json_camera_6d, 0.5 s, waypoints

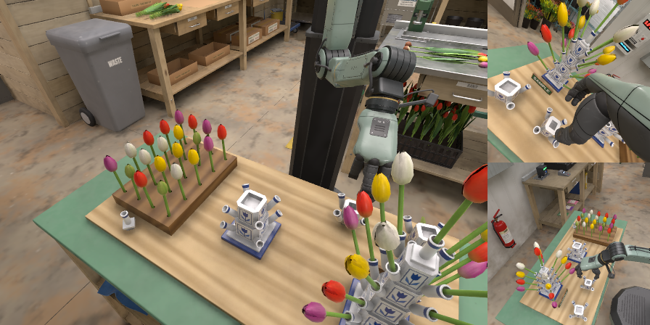R 293 46 631, 0 75 66, -35 62 -70, 68, tips 19 13 149, 31 100 150, 8 100 150, -13 49 80. Camera 1431, -2 -76 -66
{"arm": {"position": [0.293, 0.046, 0.631], "rotation": [0.935, 0.232, -0.268, -0.354, 0.619, -0.701], "gripper": 0.068, "thumb": [0.019, 0.013, 0.149], "index": [0.031, 0.100, 0.150], "middle": [0.008, 0.100, 0.150], "ring": [-0.013, 0.049, 0.080]}}

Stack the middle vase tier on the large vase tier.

{"arm": {"position": [0.441, 0.144, 0.611], "rotation": [0.954, 0.184, -0.236, -0.299, 0.633, -0.714], "gripper": 0.068, "thumb": [0.019, 0.012, 0.149], "index": [0.031, 0.100, 0.149], "middle": [0.008, 0.100, 0.150], "ring": [-0.013, 0.048, 0.080]}}
